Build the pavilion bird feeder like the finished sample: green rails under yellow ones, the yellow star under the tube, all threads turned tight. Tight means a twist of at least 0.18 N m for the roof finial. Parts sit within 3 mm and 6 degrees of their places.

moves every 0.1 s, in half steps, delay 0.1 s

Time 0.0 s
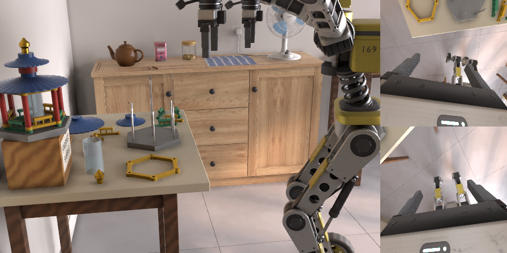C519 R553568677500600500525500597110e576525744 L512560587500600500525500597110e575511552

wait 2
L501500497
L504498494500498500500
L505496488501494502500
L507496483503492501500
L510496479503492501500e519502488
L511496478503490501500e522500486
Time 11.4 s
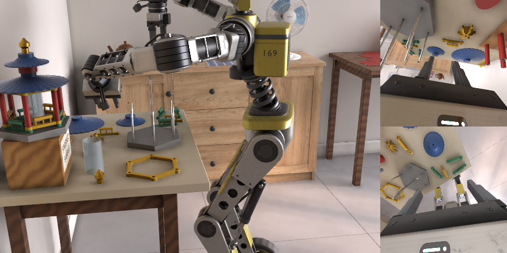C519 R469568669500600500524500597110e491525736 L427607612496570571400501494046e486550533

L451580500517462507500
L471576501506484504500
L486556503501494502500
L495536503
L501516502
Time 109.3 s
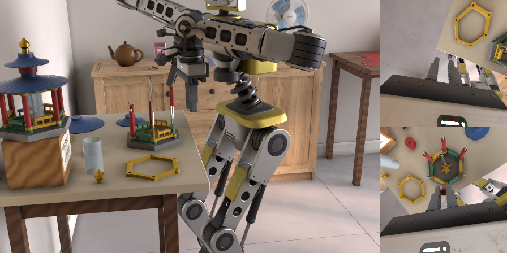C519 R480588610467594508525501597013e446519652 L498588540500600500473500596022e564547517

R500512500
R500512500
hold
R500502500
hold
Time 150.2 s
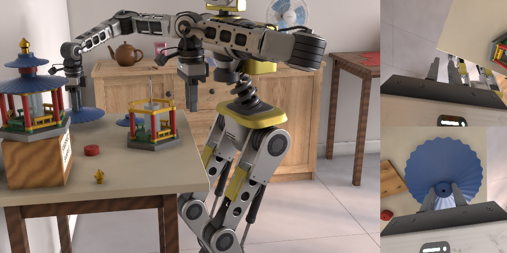C519 R390619662500600500499500600038e432548719 L497588540500600500473500596022e564547517

R569404458e506454499
R575410453
R582418449
R587424447
R591430445
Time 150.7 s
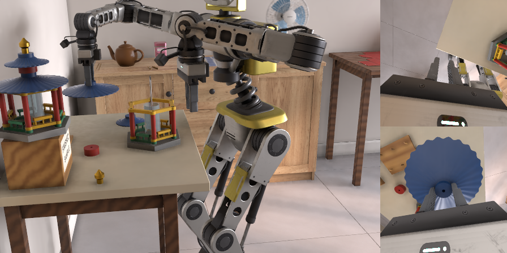C519 R409594651500600500499500600038e434537718 L498588540500600500473500596022e564547517

R592434442
R594438441e501452453
R595440440e501450445
R597444439e505450439
R599450439e509452433
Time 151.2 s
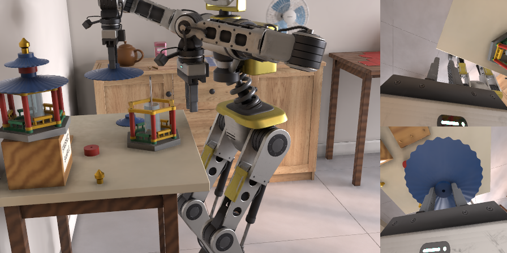C519 R434576635500600500499500600038e434526707 L497588540500600500473500596022e564547517

R599460439e512456427
R597472439e516460425
R580498450e512474436
R558522464e506490450
R531532482
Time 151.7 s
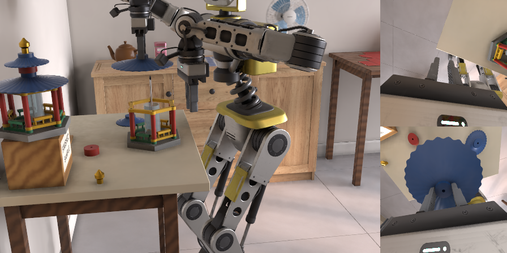C519 R460568620499600501499499600038e437514688 L498588540500600500473500596022e564547517

R510528493
R501516497
hold
hold
hold
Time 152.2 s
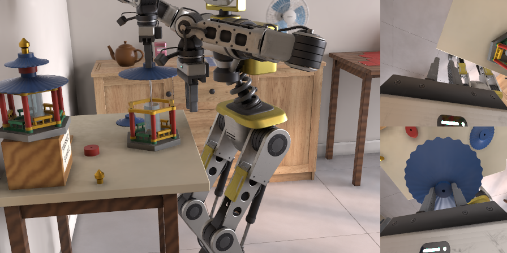C519 R464574617500600500499500600038e436515684 L498588540500600500473500596022e564547517

hold
hold
R498498501
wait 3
R502500499501500502500
R504502500501500506500
R507504501502500508500
R508506498502500508500
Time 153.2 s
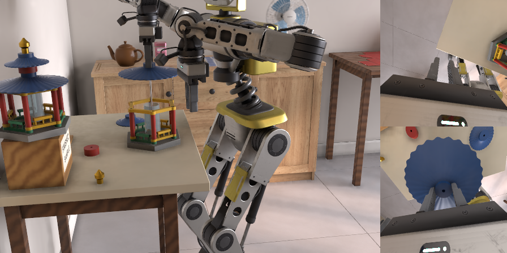C519 R464574617498600501499499600038e437515683 L497588540500600500473500596022e564547517

R504506498502500508500
R498508501501500506500
R496508502
R494510501
R496510500
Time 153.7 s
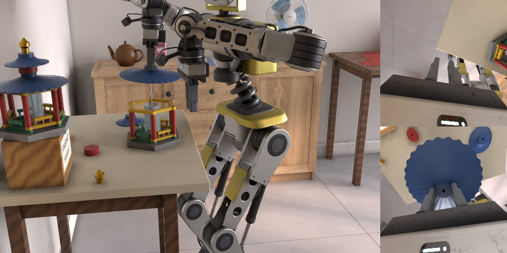C519 R464576617492600502499498600038e438514681 L498588540500600500473500596022e564547517

R500510500
R503510501
R504510500
R504510498
R502508499498500496500
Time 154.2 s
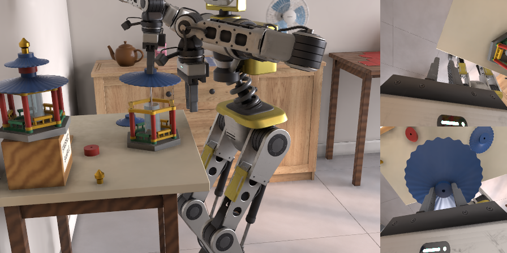C519 R464579617492600502499498600038e437515681 L497588540500600500473500596022e564547517

R498508501497500490500
R496506502498500487500
R496506502499500489500
R496504502499500494500
R498500501
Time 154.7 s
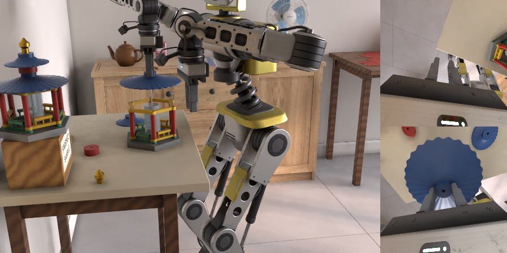C519 R464581617499600500499500600038e435519683 L497588540500600500473500596022e564547517

hold
hold
R500508500
R500522500
R500544500e493514495
R498560501e491520491
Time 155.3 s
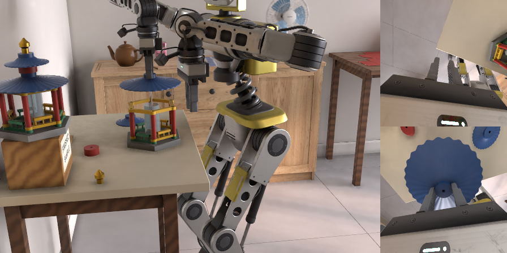C519 R464584617500600500499500600038e434520683 L498588540500600500473500596022e564547517

R498562501e490524489
R498556501e492524488
R498540501e494516492
R498524501
R498514501
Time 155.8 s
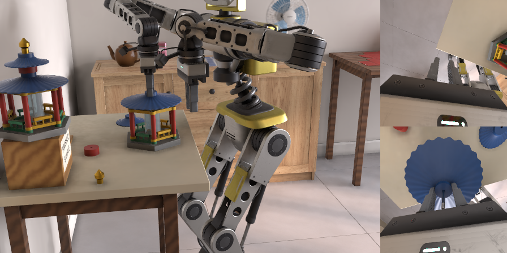C519 R464598618500600500499500600038e432526680 L498588540500600500473500596022e564547517

R498508501500500500513
hold
R500500500
hold
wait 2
R500484500
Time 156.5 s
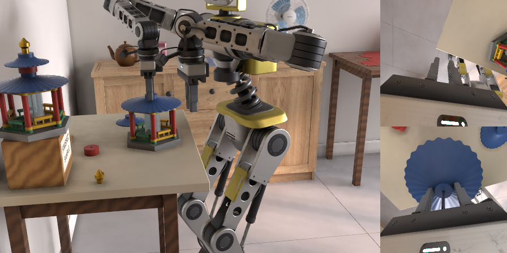C519 R463600618500600500499500600051e432527680 L498588540500600500473500596022e564547517

R496468497
R478460487
R453464474500500500512
R425488459
R404514448e494524476
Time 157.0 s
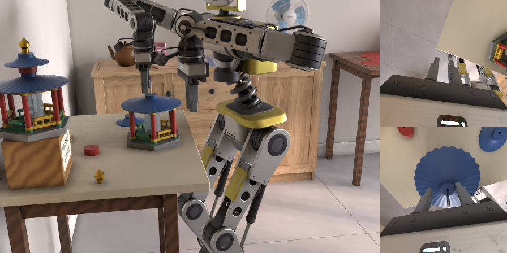C519 R458593615500600500499500600063e432525681 L498588540500600500473500596022e564547517

R398538444e494534465
R400550445e494542458
R404560448e496550453
R408570451e500554451
R417584455
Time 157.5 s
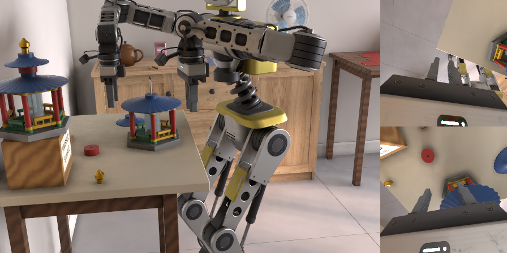C519 R432602600501600500499500600063e431535671 L498588540500600500473500596022e564547517

R430592459
R450590472
R471582483
R487560491
R495538496
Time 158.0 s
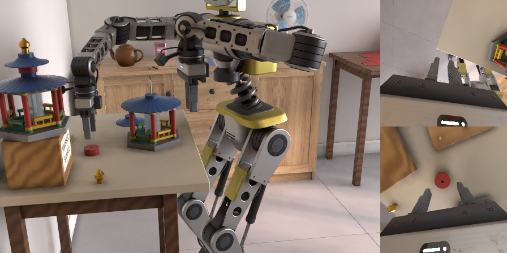C519 R416625592501600500499500600063e433551659 L497588540500600500473500596022e564547517

R499518498
hold
hold
hold
hold
R503514501
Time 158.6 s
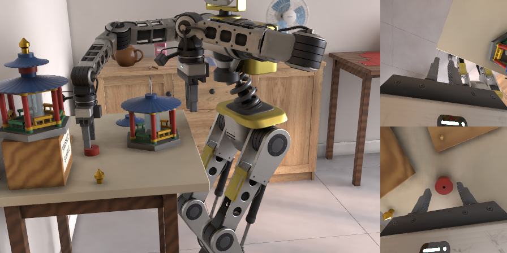C519 R415630591500600500499500600063e433554658 L498588540500600500473500596022e564547517

R505526502
R505532502
R502526499
R500516500
R500508500501500502472
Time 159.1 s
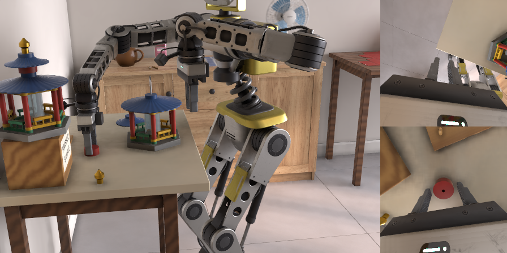C519 R416636591500600500499500600063e433557657 L498588540500600500473500596022e564547517

hold
hold
hold
R500498500
R500486500
R501468502
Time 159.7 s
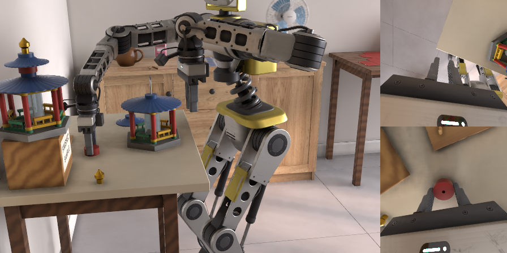C519 R416636591500600500499500600047e434558657 L498588540500600500473500596022e564547517

R509438504
R521412510
R534398519
R548398527e492430542
R557402532e498428544
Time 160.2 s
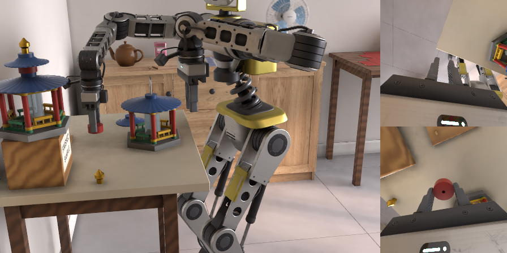C519 R422616594499600500499500600047e431546663 L498588540500600500473500596022e564547517

R566406536
R571408538501500497500
R575412541
R577418542
R578422543
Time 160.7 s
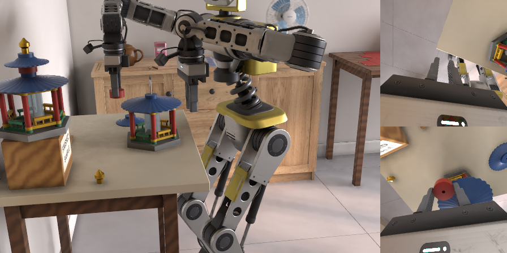C519 R440591605500600500499500600047e432529675 L497588540500600500473500596022e564547517

R581428544e517448534
R581436544
R572460540
R558484531
R536506518
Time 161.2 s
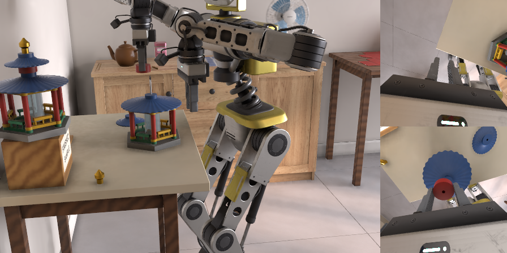C519 R460575616499600500499500600047e436517683 L498588540500600500473500596022e564547517

R514518506
R503514501
hold
hold
R500502500
R502504499500500504500
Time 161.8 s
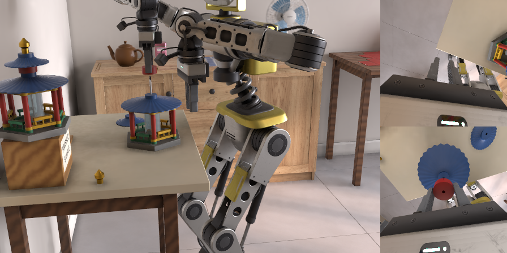C519 R463578617500600500499500600047e436517684 L498588540500600500473500596022e564547517

R504506500503500510500
R506506499502500513500
R502506499501500511500
R497508499501500506500
R496510500
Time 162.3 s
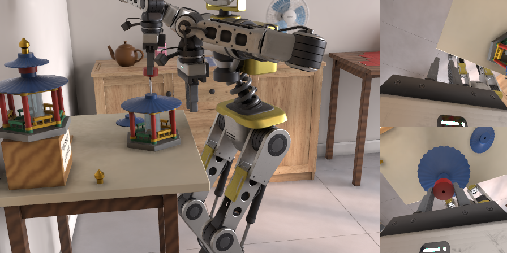C519 R464579617492600501499498600047e437515681 L498588540500600500473500596022e564547517

R494512501
R496510502
R500510500
R503510501e504496495
R503512501
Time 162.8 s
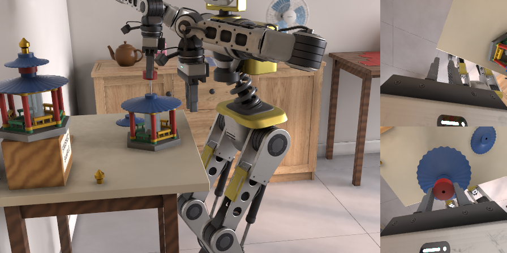C519 R464582617492600502499498600047e437516680 L498588540500600500473500596022e564547517

R502510499
R500510500500500496500
R498508501497500490500
R496506500496500488500
R496506500497500490500
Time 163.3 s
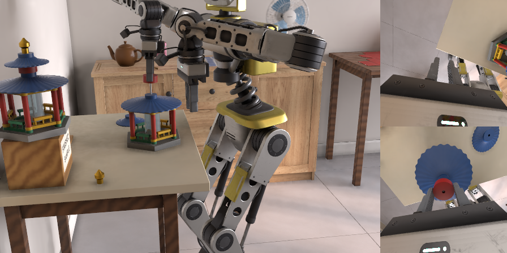C519 R464585617496600500499500600047e436517681 L498588540500600500473500596022e564547517

R498504501499500494500
R498502501
R498502501
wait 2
R498510501
R498520501
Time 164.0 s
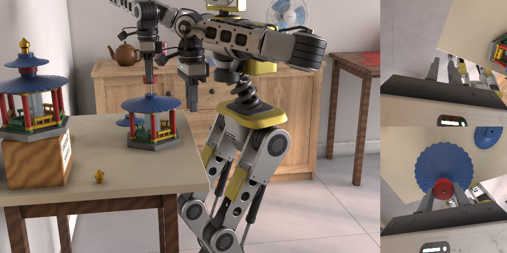C519 R464585617500600499499501600047e434520683 L498588540500600500473500596022e564547517

R498532501
R498542501
R498540501
R498528501
R498516501
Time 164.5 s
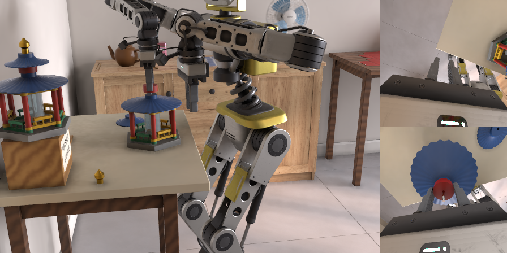C519 R464594617500600500499500600047e433523681 L498588540500600500473500596022e564547517

R498508501500500500511
R498504501
hold
hold
hold
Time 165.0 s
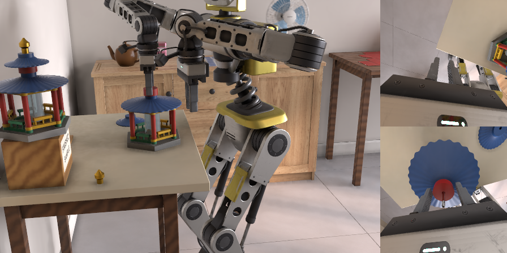C519 R463596617500600500499500600058e432525681 L498588540500600500473500596022e564547517

hold
R500486500
R496472500
R473466505e505484522
R446470514
R423490534
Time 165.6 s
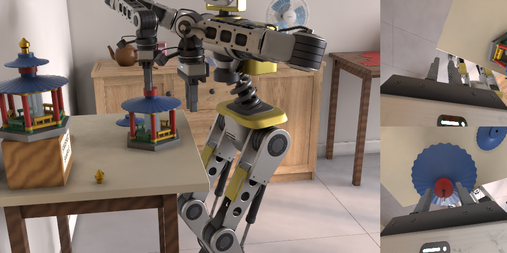C519 R461591618500600500499500600058e433523683 L498588540500600500473500596022e564547517

R415512557
R420530577
R435540589e504532597
R455548597
R469552599501500502500
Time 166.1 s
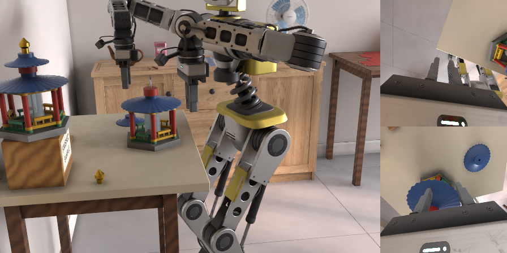C519 R441595634501600499499501600058e432529705 L497588540500600500473500596022e564547517

R484558600
R492564598
R499570590
R504576579
R507576557e527530540
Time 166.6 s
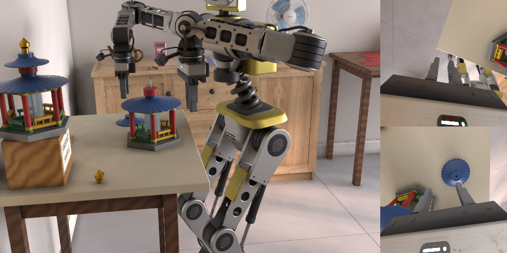C519 R436612661500600499499501600058e440542731 L498588540500600500473500596022e564547517

R506568538
R503548519
R502530508
R500514500
hold
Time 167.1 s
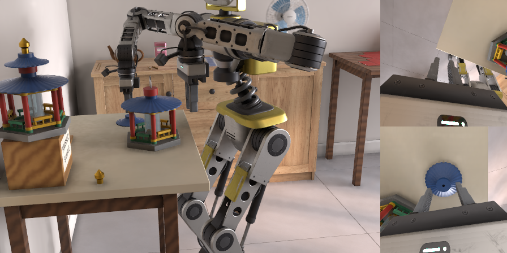C519 R438627670500600500499500600058e444548738 L497588540500600500473500596022e564547517

hold
hold
R502512499
R504526498
R502528499
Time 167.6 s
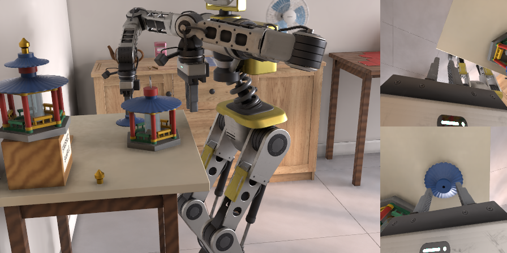C519 R438630670500600500499500600058e443549737 L498588540500600500473500596022e564547517

R501524502
R500516500e498516496
R500508500500500500471e501514502
Re502504504
hold
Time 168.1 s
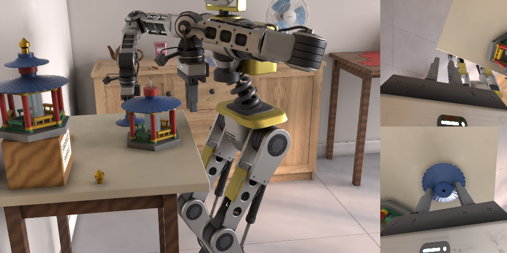C519 R438634670500600500499500600041e442552736 L497588540500600500473500596022e564547517

hold
R500498500
R500486500
R501468497
R504440494
R506416486
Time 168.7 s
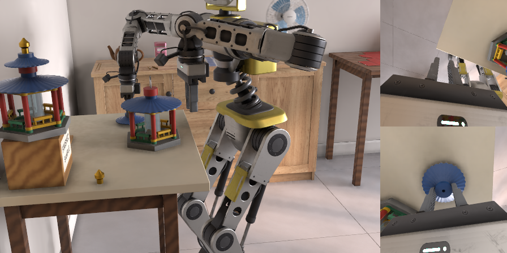C519 R438631669500600500499500600038e443551737 L497588540500600500473500596022e564547517

R513400473
R519396461
R524398450
R529402443e473444447
R532408434e473436433
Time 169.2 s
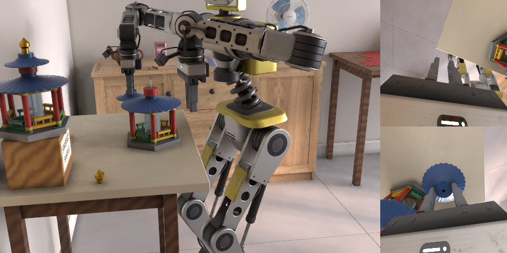C519 R442605661500600500499500600038e441542733 L498588540500600500473500596022e564547517

R534412431e477436424
R536418426e482438420
R537422423e489440416
R539426417e495442411
R540434415e502446407
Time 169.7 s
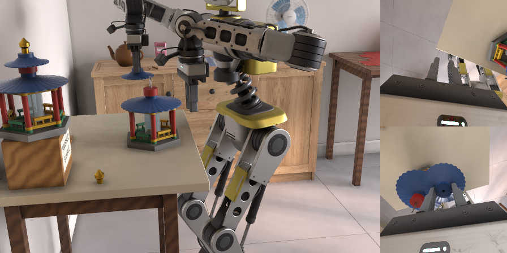C519 R451581642500600500499500600038e436525712 L497588540500600500473500596022e564547517

R541446414e507454407
R540462419e511464411
R532492434
R521520453
R511532477
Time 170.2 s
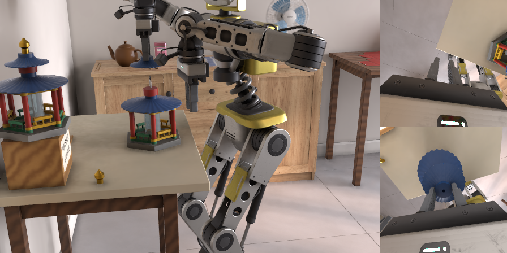C519 R462569621500600500499500600038e437514688 L498588540500600500473500596022e564547517

R504526494
R500514500
hold
hold
hold
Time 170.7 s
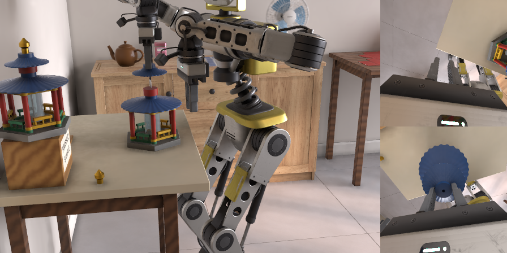C519 R463575617500600500499500600038e436515684 L498588540500600500473500596022e564547517

R500500500501500502500
R504504498501500506500
R506506499503500510500
R506506499503500510500
R502506499502500508500
R498510501
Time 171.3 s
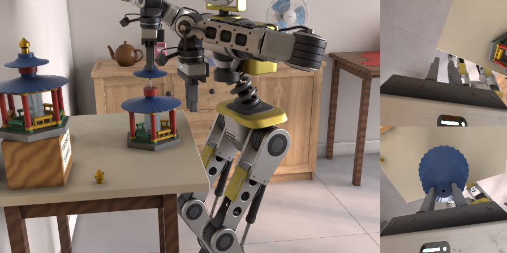C519 R464576617494600501499499600038e438514682 L498588540500600500473500596022e564547517

R496510502501500502500
R494510501
R497510499
R500510500
R502510499
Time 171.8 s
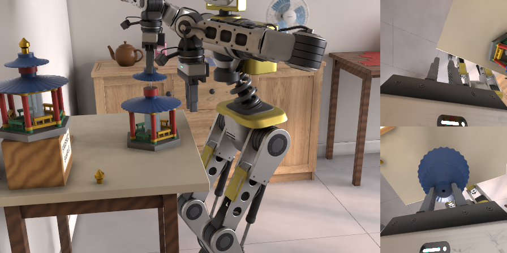C519 R464578617492600502499498600038e437514681 L498588540500600500473500596022e564547517

R504510498
R504510500
R500510500497500495500
R496510502497500490500
R496508502498500487500
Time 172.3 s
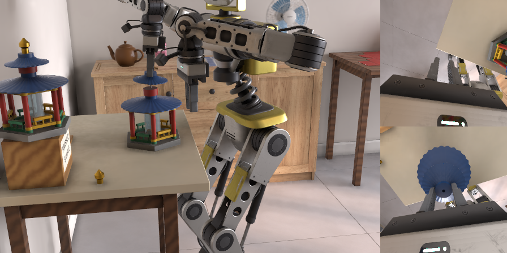C519 R464581617493600501499499600038e437516681 L498588540500600500473500596022e564547517

R496506502499500489500
hold
hold
R500510500e502498499
R500518500500500500500e499500498
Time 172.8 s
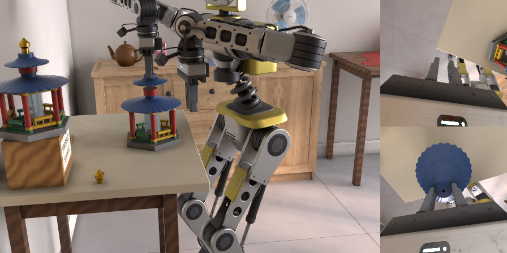C519 R463583617500600500499500600038e435519683 L498588540500600500473500596022e564547517

R500520500
R498518501
R498512501
R498506501500500500513
hold
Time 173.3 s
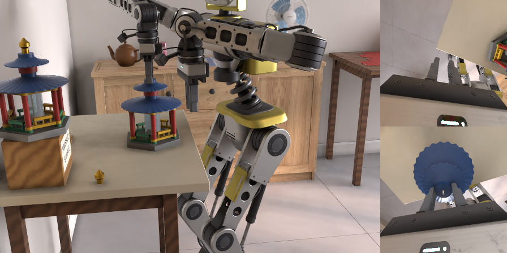C519 R463587617501600500499500600038e434520682 L498588540500600500473500596022e564547517

hold
hold
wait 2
R500484500 L497488499
R497468504 L491480500
R483462520 L473496500500494500500
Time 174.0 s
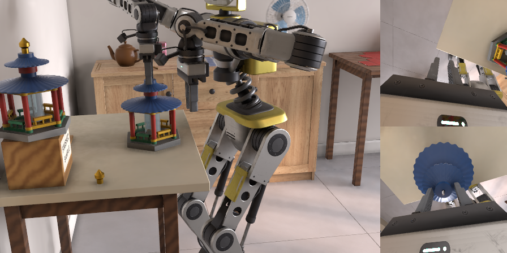C519 R463586618501600500499500600051e434520683 L497587540500600500473500596022e564547517

R465468542 L452522498500488500522
R445488568 L431546497500484500500
R431512589e499528608 L418562497500480500500e428494496
R425526596e506536614 L409566497500476500500
R425526596e513544610 L404562497498472501500
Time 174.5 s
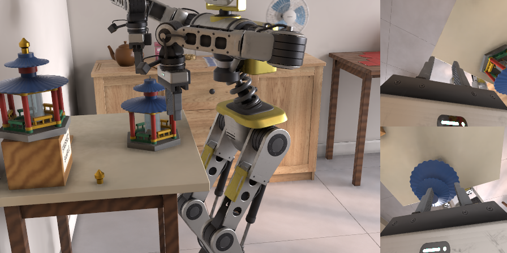C519 R452581631501600500499500600051e434522701 L483595540501600500462500592044e551545515

R425520596e522546605 L401556494499472503500
R424514597e531544601 L396550494501472502500
R422506598e536542589 L393544496501472502500
R425502596e539538577 L393540496498474501500
R435506585e535528556 L394540495498478501500
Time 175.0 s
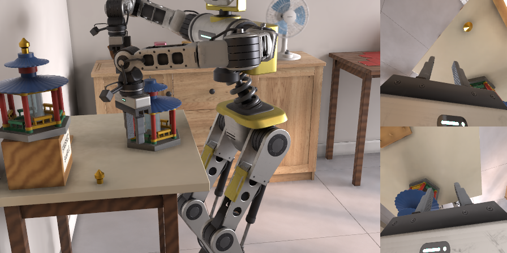C519 R432586658501600499499501600051e441534730 L456609538501600500439500580044e525547519

R445508568e527524540 L401544494499482503500
R461508547 L424548496501488502500
R478506527 L449550497501494502500
R490502512 L474542497
L490528498
